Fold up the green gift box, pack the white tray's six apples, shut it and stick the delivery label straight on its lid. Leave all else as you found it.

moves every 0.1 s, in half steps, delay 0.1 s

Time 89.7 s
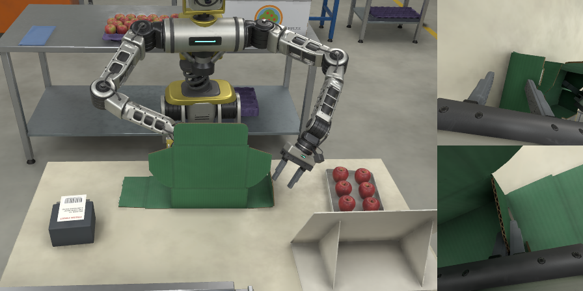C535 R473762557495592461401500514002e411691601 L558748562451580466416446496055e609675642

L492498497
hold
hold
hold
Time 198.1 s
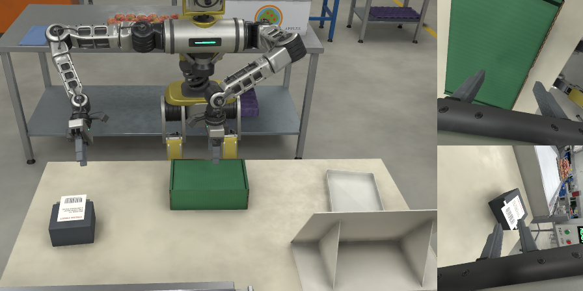C535 R396728553516551415499414448027e362666658 L505734576498600492477508597079e564650611

R462498488502490520500 L518492484501462507494
R479498492499494511500 L518494484501462507500
L518494484501464507493
L518494484501464507500
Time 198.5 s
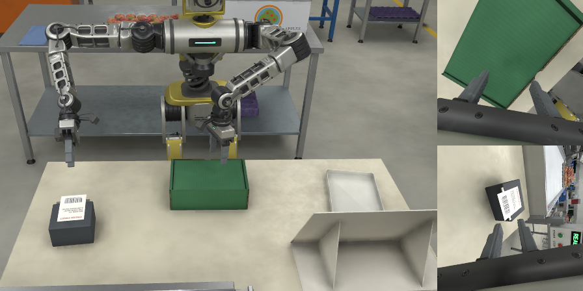C535 R391728551515552416509415448027e362665658 L509733573495600492450505586066e568649612

L518492484501462507493
L518492484503462506500e510494505
L519492483501464507494e510492505
L519494483501464507500
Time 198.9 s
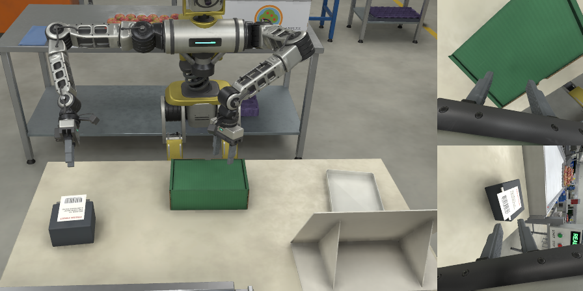C535 R391728551515552416509415448027e362665658 L513731569493599491428501569053e571648613

L519494483501464507493
L518494484501462507500
L518492484501462507493
L518492484501464507500
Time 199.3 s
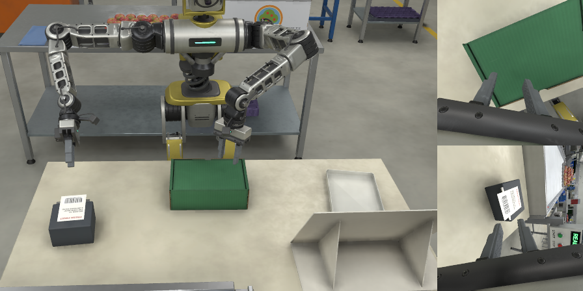C535 R391728551515552416509415448027e362665658 L517729565490599490411496546039e574648614

L519494483501464507493
L518494484501462507500e505490506
L518494484503462506494e504492504
L519492483503464506500e507496505
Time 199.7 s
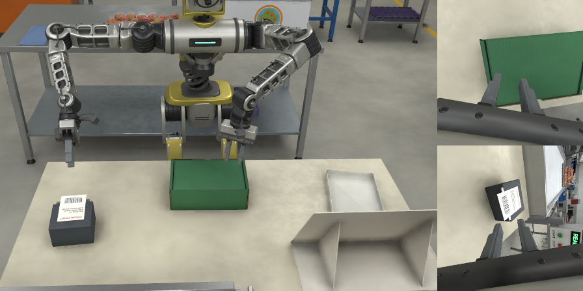C535 R391728551515552416509415448027e362665658 L521728562488599488402490519026e576647615

L519492483501466507496
L515494487500470506500
L510496491500478503500
L506498495501488501500
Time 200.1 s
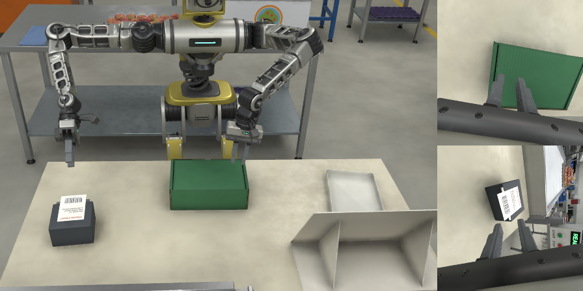C535 R391728551515552416509415448027e362665658 L524727559487598485401486496022e577647616

hold
L500500500500500500500
hold
hold
hold
L499502501
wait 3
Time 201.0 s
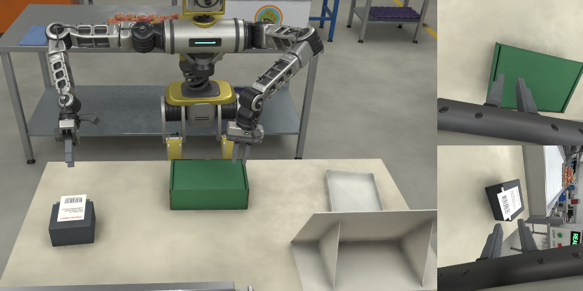C535 R391728551515552416509415448027e362665658 L524727559487598486401486495022e577647616

R500508497494500500500
R502516493492500500500
R505516490489500497500
R502518490487502498500
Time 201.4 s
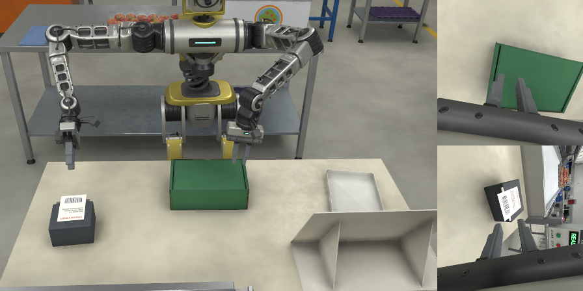C535 R391730550515548413508412453027e362667657 L524727559487598486401486495022e577647616

R503520489485502498500
R506520489485500498500
R506518489485500498500
R505522488483500496500
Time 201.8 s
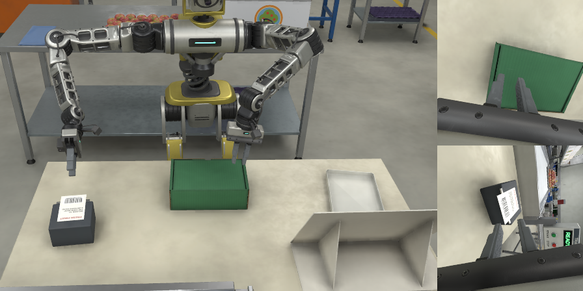C535 R392734548515537409507407463027e363670652 L524727559487598486401486495022e577647616

R507532483476500495500e513520448
R511540476468500494500 L500500500
R512536465468500494500
R510534464478500496500
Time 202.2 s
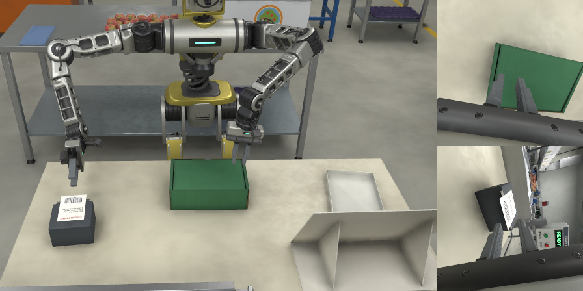C535 R394742542517517403503401483027e368677638 L524727559487598486401486495022e577647616

R509520459487500498500
R509508459
R506502462499502499500
R505500466
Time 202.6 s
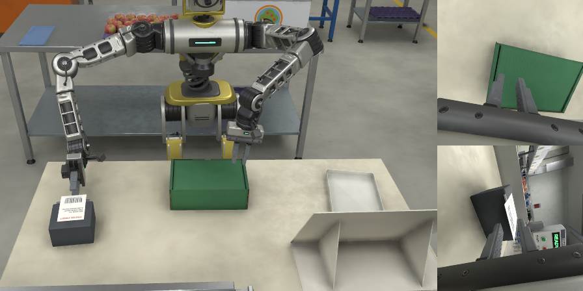C535 R396745533517510402502401490027e373682630 L524727559487598486401486495022e577647616

R504502480500500500500
hold
R500500500
R500500500500500500473
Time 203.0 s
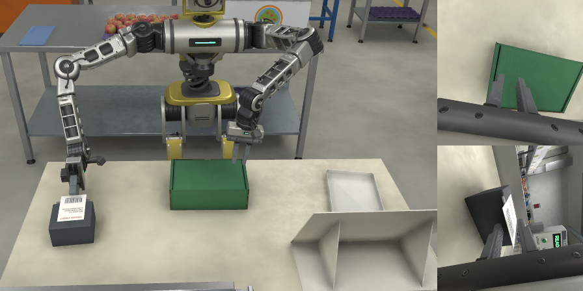C535 R396745531517511402502401490027e374683629 L524727559487598486401486495022e577647616

hold
hold
hold
hold
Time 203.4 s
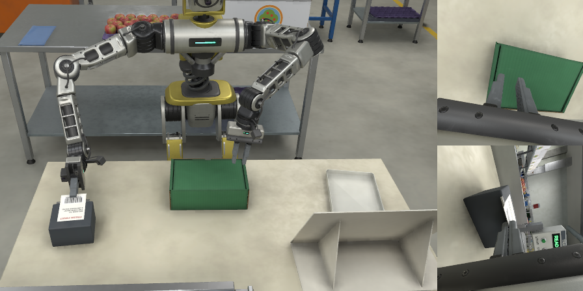C535 R396744531517510402502400490000e374683629 L524727559487598486401486495022e577647616

hold
R499500499510500502500
R499498499520500504500
R497492497527502506500
R499488496529502506500
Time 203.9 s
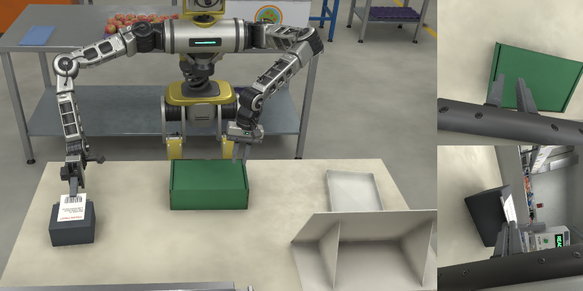C535 R396744531517519403503402481000e372679631 L524727559487598486401486495022e577647616

R497482494532500506500
R498476491532500506500
R501470489527502506500
R505466488518500502500
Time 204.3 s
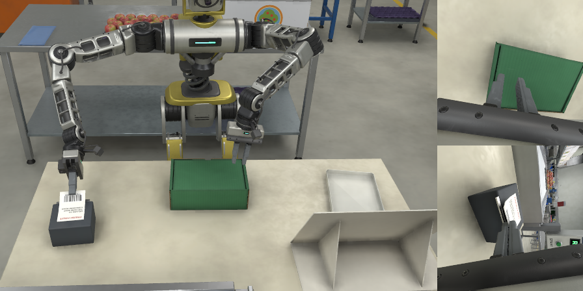C535 R396739530515544411508410457000e370671633 L524727559487598486401486495022e577647616

R505458488510500502500
R503454489503500500500
R502450496493500498500
R498450507483500496500
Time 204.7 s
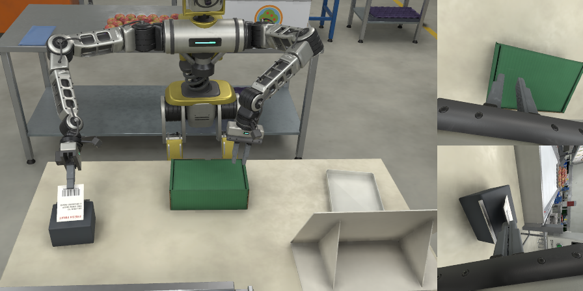C535 R397731527515547413508412453000e370665633 L524727559487598486401486495022e577647616

R495456512479500498500
R496468514482500498500
R500482508489500497500
R500492503496500498500
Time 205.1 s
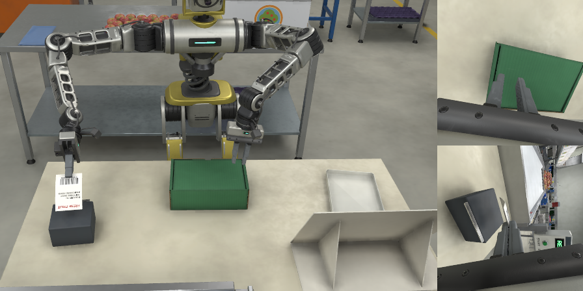C535 R397722530516535408506406465000e367668640 L524727559487598486401486496022e577647616

hold
hold
R525502510
R551502521500502500500
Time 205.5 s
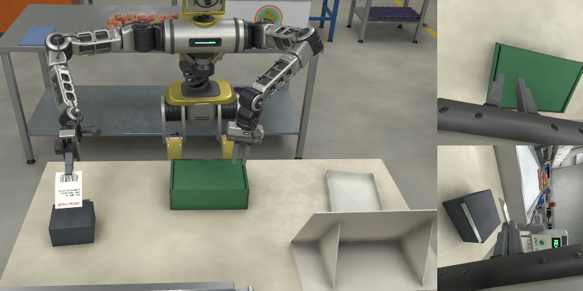C535 R397722530516534407506406466000e367668640 L524727559487598486401486495022e577647616

R578498529
R593498534500504500500e508502485
R601500538e511510476
R603502539500504500500e516510464
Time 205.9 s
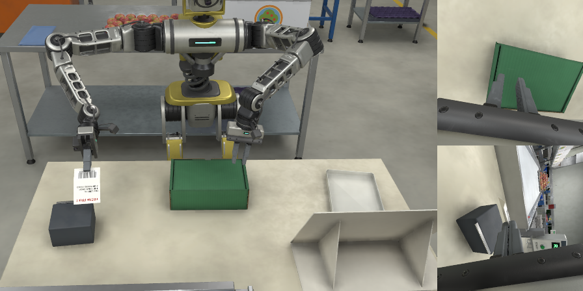C535 R415722537514534407505406466000e368669637 L524727559487598486401486495022e577647616

R601500538e525506450
R601498538500502500500e533502441
R601500538500504500500
R601500538500504500500
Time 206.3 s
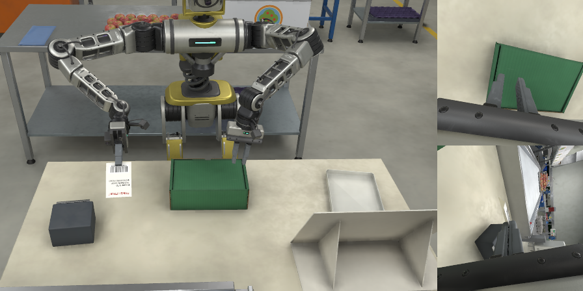C535 R437722545512534407504406466000e375670624 L524727559487598486401486495022e577647616

R601500538500504500500
R601498538e579518423
R603498539500502500500e587520427
R600498539500504500500e595524433
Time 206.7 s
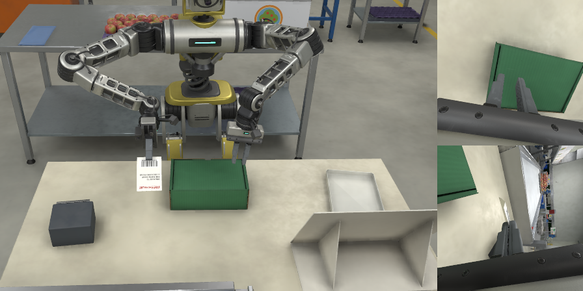C535 R459722554509534407504406466000e391674608 L524727559487598486401486495022e577647616

R600500539500504500500e603532441
R601500538500504500500e609532450
R601500538e614532462
R594504539500502500500e612532474
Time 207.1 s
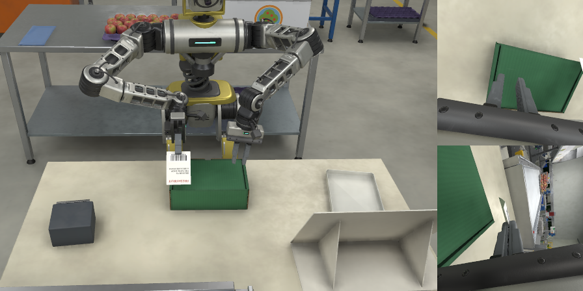C535 R481722562507535406502406465000e414681597 L524727559487598486401486495022e577647616

R571520533500502500500
R543536526 L496500498
R519546521499500501500 L475506493500500497500
R505544517497500500500 L453514486502500493500
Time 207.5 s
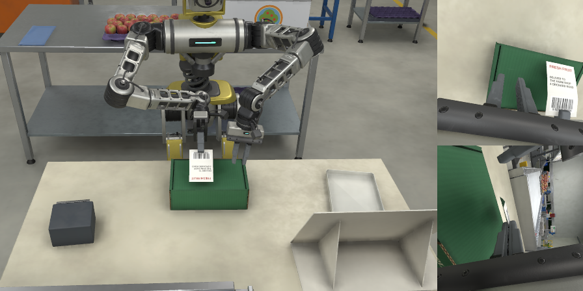C535 R495728569505534406502406466000e428688596 L522727558488598486401487495022e575647615

R499540517494500500500 L428520477505500490500
R498536515492500500500 L411524470505500488500e386526463
R498532513490500498500 L405528470506500486500
R498528510490500498500 L411530473505498488500
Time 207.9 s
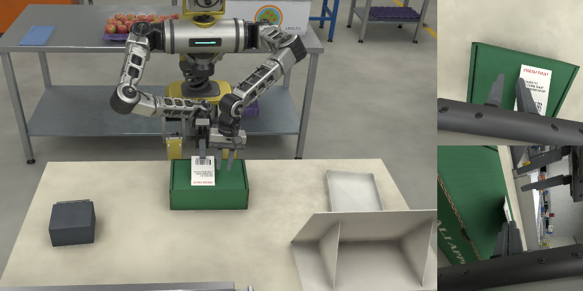C535 R495735572505530405502404471000e430695598 L507732553495599489400495495022e553654608

R501516504 L441540483502498493500
R501506501 L474548492500500497500
L496542496
L499532499
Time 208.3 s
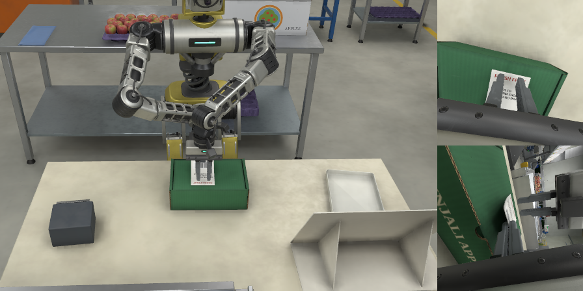C535 R495738573505526404501403474000e431697599 L496742550500600492400500494022e540664607

L500516500
L500510500
R500500500
hold
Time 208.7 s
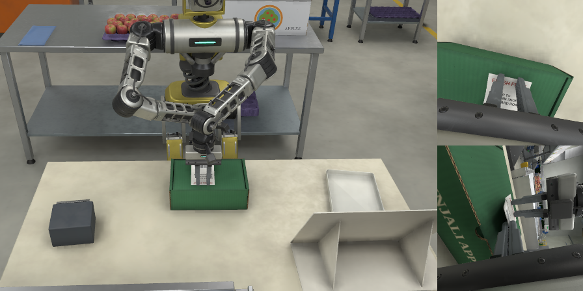C535 R495738573505526404501403474000e431696599 L496742550500600491400500494022e540664607

R500500500500500500514
hold
hold
hold
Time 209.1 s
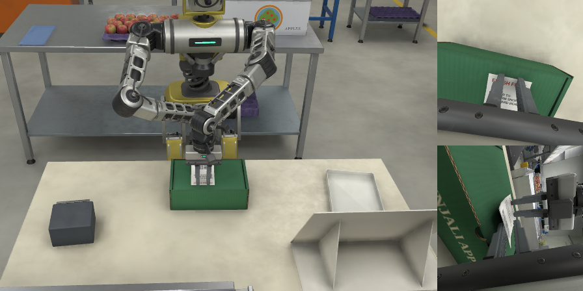C535 R495738573505526404501403474014e431696599 L496742550500600491400500494022e540664607

R500500503
R498498513e507498499
R499498525
R497500541497500500500
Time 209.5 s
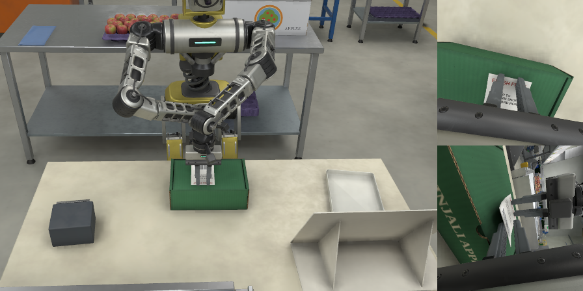C535 R495738575505526404501403474014e432697599 L496742550500600491400500494022e540664607

R497502554494500500500e502546523
R499510558494500500500e482584549
R496520555494500500500e470598568
R494538532494500500500e470582565
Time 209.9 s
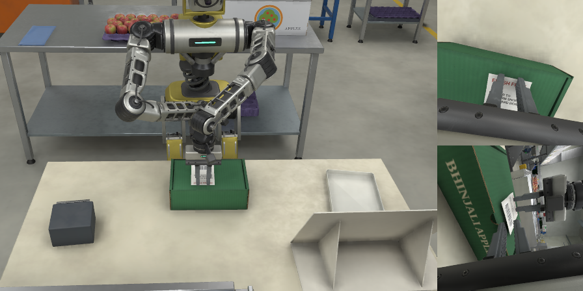C535 R494740588506523403501403478014e430712608 L496742550500600491400500494022e540664607

R497552506e478556553
R501540486499500501500e483530532
R501518477e488512514 L500510503
R501506483 L499510517497500500500
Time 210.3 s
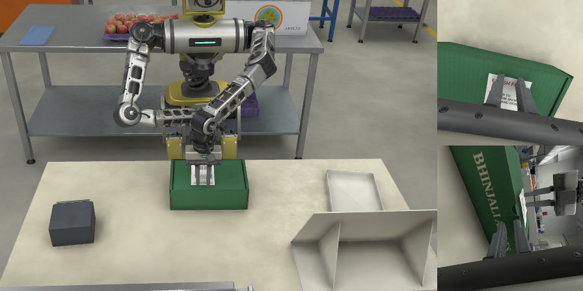C535 R494747588505521402502402479014e426720615 L496742550500600491400500495022e540664607

L498510537497500500500
L497510551497500500500
L497510556497500500500
L497510559
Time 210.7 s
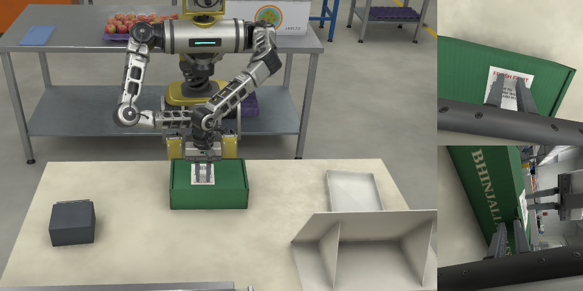C535 R494748587505521402502402479014e425720615 L496742558501599486400500495022e546658607

L497510559500500500500
L497510559499500499500e510472505
L499510558497500500500e505468506
L499510555
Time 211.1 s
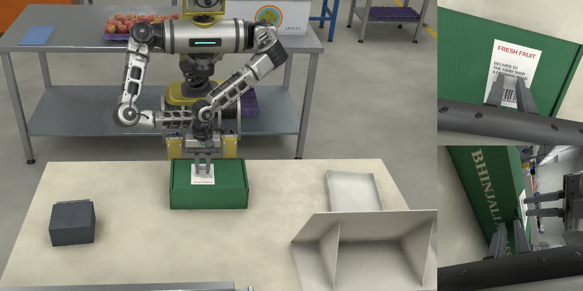C535 R494748587505521402502402479014e425720615 L495743568501599483400500495022e549651608

L499508550500500500500
L500508535
hold
hold
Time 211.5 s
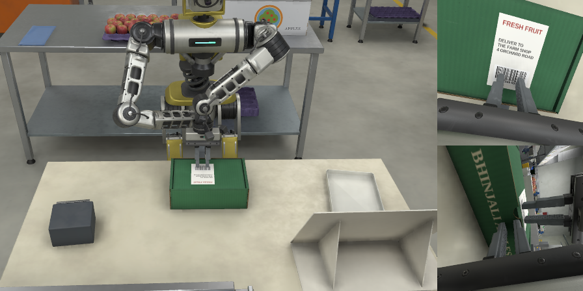C535 R494748587505521402502402479014e425720615 L495743575501598481400500495022e549648609

hold
R499500520500500500519e496514517 L500482506
R498500542500500500536e495528534 L505456506503500500505
R496500555e495534542 L525434501500500500500
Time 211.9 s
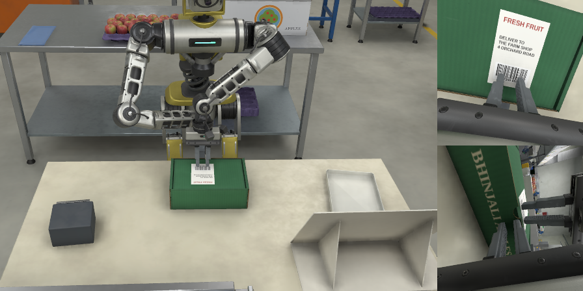C535 R494748591505521402502402479050e425723619 L495738575501598483400500495023e550646609

R497500551e495530539 L551436500500500500513
R498500531e497518524 L578452497499500501500
R501500510 L598470498497500500510
L606478498
